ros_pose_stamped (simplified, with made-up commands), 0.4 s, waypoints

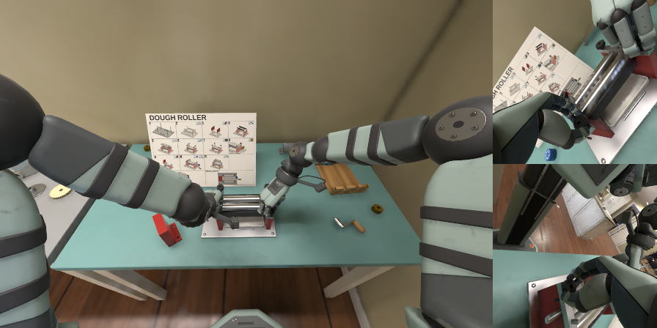R 424 -86 976, 1 0 -100, -57 82 0, 16, tips 12 26 104, 20 55 105, 4 54 104, -8 34 53. L 423 82 977, -1 1 -100, -100 9 1, 16, tips 13 -25 104, 20 -54 105, 5 -54 104, -8 -34 53. Base. Camera 136 -3 1481, 70 -1 -72, -2 -100 0
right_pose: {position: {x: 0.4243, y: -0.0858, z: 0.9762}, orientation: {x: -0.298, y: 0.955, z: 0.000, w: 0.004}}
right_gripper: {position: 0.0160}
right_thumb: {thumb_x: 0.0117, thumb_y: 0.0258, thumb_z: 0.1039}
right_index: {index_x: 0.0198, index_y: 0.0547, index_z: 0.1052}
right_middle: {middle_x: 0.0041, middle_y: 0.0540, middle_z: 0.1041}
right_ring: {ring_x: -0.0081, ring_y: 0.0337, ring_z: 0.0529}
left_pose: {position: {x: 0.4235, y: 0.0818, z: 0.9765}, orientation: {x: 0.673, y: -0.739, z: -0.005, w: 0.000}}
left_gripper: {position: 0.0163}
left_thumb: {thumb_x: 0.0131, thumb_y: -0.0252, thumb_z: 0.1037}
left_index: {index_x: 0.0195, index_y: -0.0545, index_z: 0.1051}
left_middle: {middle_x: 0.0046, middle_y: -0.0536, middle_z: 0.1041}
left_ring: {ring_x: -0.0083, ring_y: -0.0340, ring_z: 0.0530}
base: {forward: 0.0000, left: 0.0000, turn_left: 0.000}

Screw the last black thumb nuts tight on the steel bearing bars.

right_pose: {position: {x: 0.4232, y: -0.0845, z: 0.9776}, orientation: {x: 0.068, y: 0.998, z: -0.003, w: 0.002}}
right_gripper: {position: 0.0013}
right_thumb: {thumb_x: 0.0168, thumb_y: 0.0549, thumb_z: 0.0906}
right_index: {index_x: 0.0178, index_y: 0.0379, index_z: 0.0997}
right_middle: {middle_x: 0.0044, middle_y: 0.0402, middle_z: 0.0982}
right_ring: {ring_x: -0.0081, ring_y: 0.0337, ring_z: 0.0499}
left_pose: {position: {x: 0.4240, y: 0.0825, z: 0.9768}, orientation: {x: 0.357, y: -0.934, z: -0.004, w: -0.001}}
left_gripper: {position: 0.0018}
left_thumb: {thumb_x: 0.0149, thumb_y: -0.0486, thumb_z: 0.0943}
left_index: {index_x: 0.0180, index_y: -0.0399, index_z: 0.0996}
left_middle: {middle_x: 0.0045, middle_y: -0.0431, middle_z: 0.1000}
left_ring: {ring_x: -0.0083, ring_y: -0.0340, ring_z: 0.0499}
base: {forward: 0.0002, left: -0.0002, turn_left: 0.000}
